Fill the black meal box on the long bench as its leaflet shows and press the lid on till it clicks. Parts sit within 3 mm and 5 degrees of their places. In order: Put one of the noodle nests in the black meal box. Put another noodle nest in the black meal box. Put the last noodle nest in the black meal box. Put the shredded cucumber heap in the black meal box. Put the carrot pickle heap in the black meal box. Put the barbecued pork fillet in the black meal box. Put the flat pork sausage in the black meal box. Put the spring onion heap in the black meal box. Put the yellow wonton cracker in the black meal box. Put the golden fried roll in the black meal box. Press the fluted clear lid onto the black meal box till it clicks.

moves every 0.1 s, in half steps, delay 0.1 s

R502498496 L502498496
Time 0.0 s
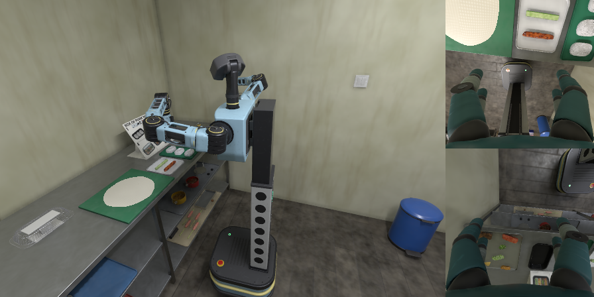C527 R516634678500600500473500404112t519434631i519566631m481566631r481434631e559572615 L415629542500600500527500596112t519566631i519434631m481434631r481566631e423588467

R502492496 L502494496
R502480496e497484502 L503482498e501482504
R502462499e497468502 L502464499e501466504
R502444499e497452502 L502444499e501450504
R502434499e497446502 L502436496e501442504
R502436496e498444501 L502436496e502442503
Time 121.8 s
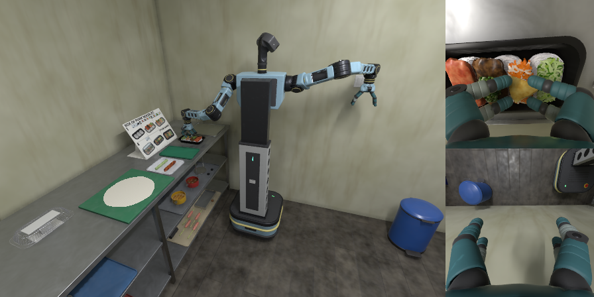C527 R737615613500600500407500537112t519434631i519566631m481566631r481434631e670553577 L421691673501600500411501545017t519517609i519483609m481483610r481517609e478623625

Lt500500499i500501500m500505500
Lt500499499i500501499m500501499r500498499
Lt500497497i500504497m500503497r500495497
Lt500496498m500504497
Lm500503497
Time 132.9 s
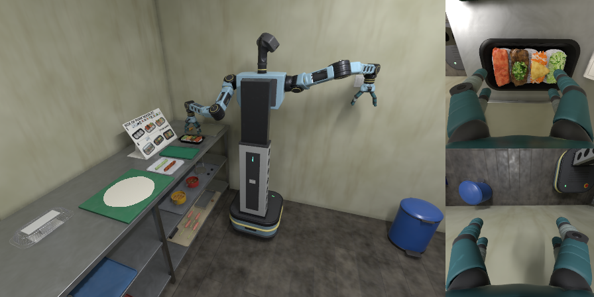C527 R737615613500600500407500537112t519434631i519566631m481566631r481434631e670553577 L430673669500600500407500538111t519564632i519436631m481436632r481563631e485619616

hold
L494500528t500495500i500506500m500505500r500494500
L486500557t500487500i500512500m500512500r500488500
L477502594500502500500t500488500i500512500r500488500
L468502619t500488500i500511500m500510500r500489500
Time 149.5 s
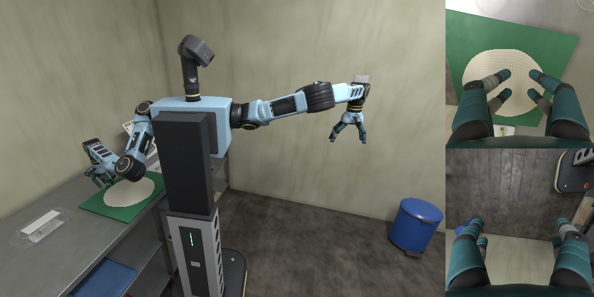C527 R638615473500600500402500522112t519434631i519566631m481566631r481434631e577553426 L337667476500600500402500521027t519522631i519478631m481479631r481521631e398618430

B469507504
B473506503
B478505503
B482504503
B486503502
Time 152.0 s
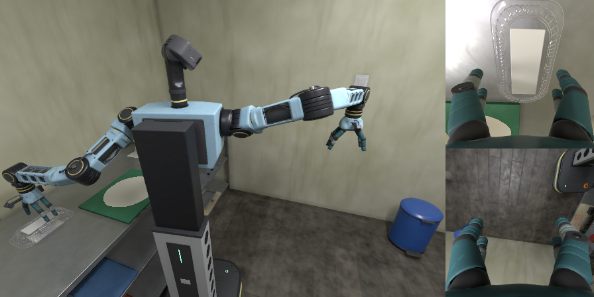C527 R630615460500600500402500520112t519434631i519566631m481566631r481434631e570553413 L283673435501600501407501536112t519566631i519434631m481434631r481566631e357612429

hold
hold
hold
hold
L500518503
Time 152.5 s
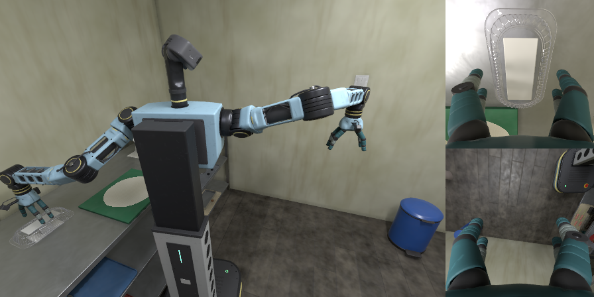C527 R630615460500600500402500520112t519434631i519566631m481566631r481434631e570553412 L281673434500600500407500537112t519566631i519434631m481434631r481566631e357612429

L500536503
L500552503501500502500
L498560504
L498554501
L500544503
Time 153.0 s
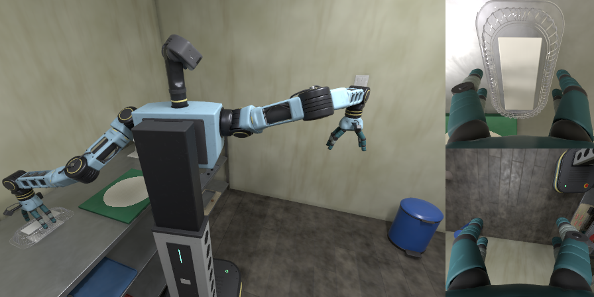C527 R630615460500600500402500520112t519434631i519566631m481566631r481434631e570553412 L281683434500600501407500537112t519566631i519434631m481434631r481566631e356614432

L501526502
hold
L500504500
Lt500495500i500505500m500505500r500495500
hold
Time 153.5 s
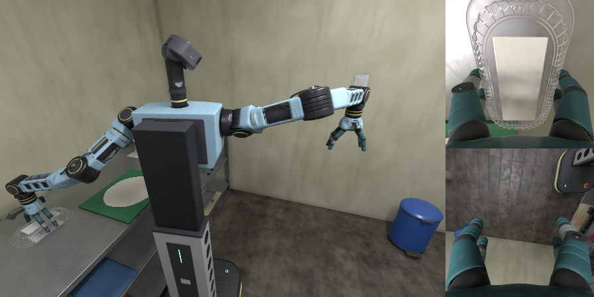C527 R630615460500600500402500520112t519434631i519566631m481566631r481434631e570553412 L281686434500600500407499537112t519566631i519434631m481434631r481566631e356615433

Lt500498500i500502500m500503500r500495500
Lt500497502i500504502m500505502r500496502
Lt500493503i500510504m500511504r500491504
Lt500490503i500516505m500516505r500486505
Li500515504r500486504
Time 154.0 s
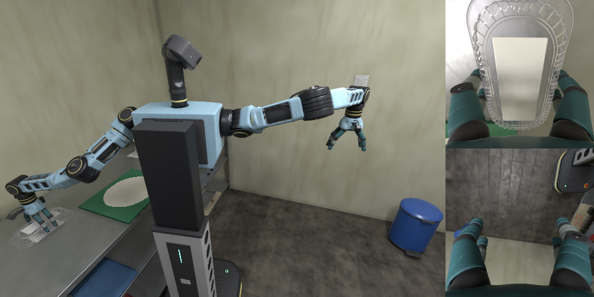C527 R630615460500600500402500520112t519434631i519566631m481566631r481434631e570553412 L281686434500600500407499537108t519562632i519438632m481438632r481562632e356615433

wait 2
L500480503i500512503m500512503
L500456503e506494485
L500430503e507488479
L500414500499502498500e506482478
L500416500e502484483
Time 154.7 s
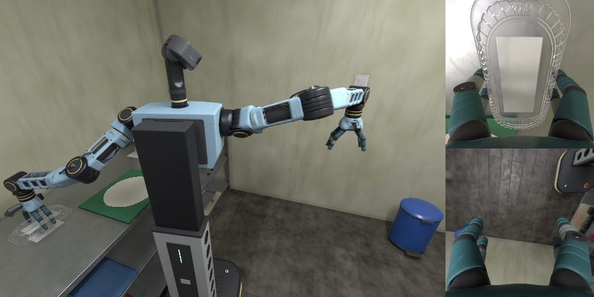C527 R630615460500600500402500520112t519434631i519566631m481566631r481434631e570553412 L281679434499600500407499537102t519560632i519441633m481441633r481560633e357613430

L500426500e499492493
L500452503
Lt500494501
hold
hold
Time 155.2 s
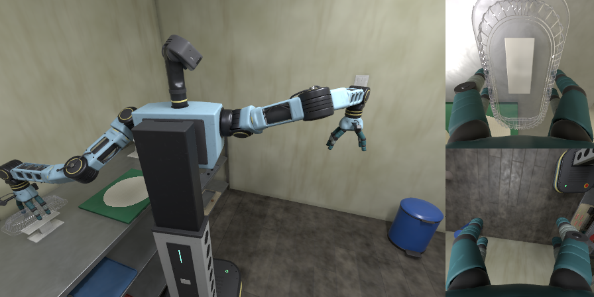C527 R630615460500600500402500520112t519434631i519566631m481566631r481434631e570553412 L281667434500600500407500538100t519558633i519442634m481442634r481558633e357612429

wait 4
L501498502
hold
hold
L500500500
hold
hold
hold
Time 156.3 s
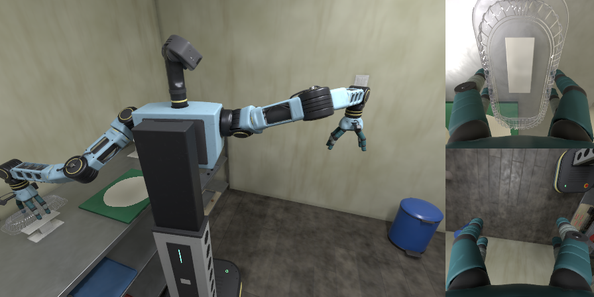C527 R630615460500600500402500520112t519434631i519566631m481566631r481434631e570553412 L281667434500600500408500538099t519558633i519442634m481442634r481558634e357612429

B505499500
B515497500
B526496499
B536494499
B545492499
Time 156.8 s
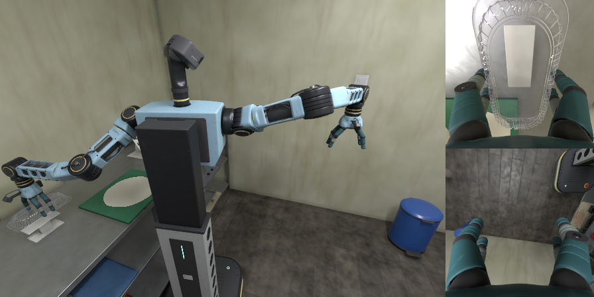C527 R633614468500600500402500520112t519434631i519566631m481566631r481434631e574553422 L284667444500600500408500538099t519558633i519442634m481442634r481558634e361612439

B552491498
B558490498
B562490498
B565489498
B566489498
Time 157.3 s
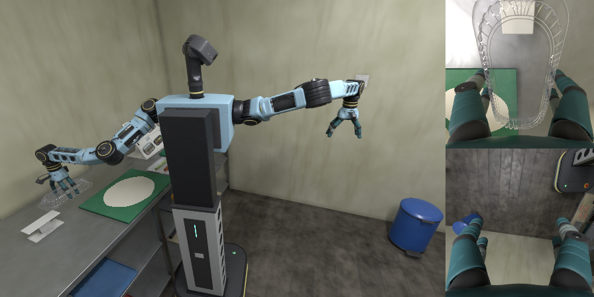C527 R644615494500600500402500521112t519434631i519566631m481566631r481434631e583553445 L295667472500600500408500539099t519558633i519442634m481442634r481558634e370612462

B565489498
B562489498
Lm500508501 B558490498
Lt500495501 B551491499
B543493499
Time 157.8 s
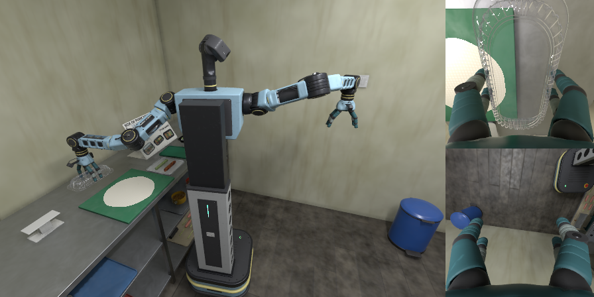C527 R657615525500600500402500522112t519434631i519566631m481566631r481434631e596553476 L308667506500600500408500539099t519558633i519442634m481443633r481558634e383612496

B535494499
B525496499
Lm500508502 B514497500
hold
hold
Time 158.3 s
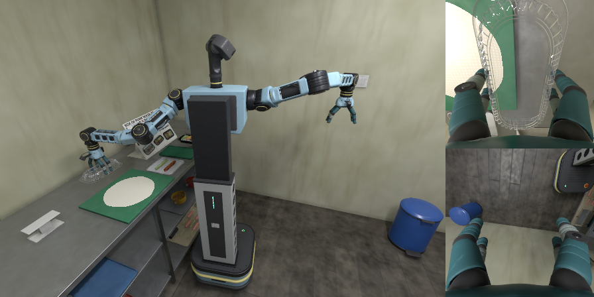C527 R663615539500600500402500522112t519434631i519566631m481566631r481434631e602553492 L314667519500600500408500540099t519557633i519442634m481443633r481558634e389612512

Lt500495502
hold
Li500508502
hold
hold
